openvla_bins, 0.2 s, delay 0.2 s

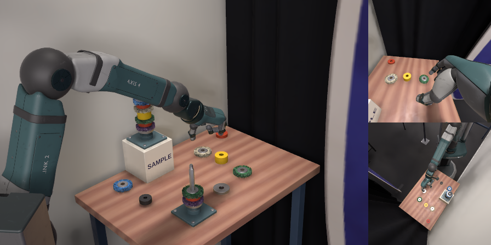R 65 33 1405, -7 60 80, 96 -16 21, 45, tips 15 6 124, 15 87 125, 6 44 74. Base. Camera 847, -6 -89 -46

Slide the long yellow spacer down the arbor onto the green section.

140 131 164 128 123 126 118 128 128 128 128 128 128 128 128 128 128 128 128
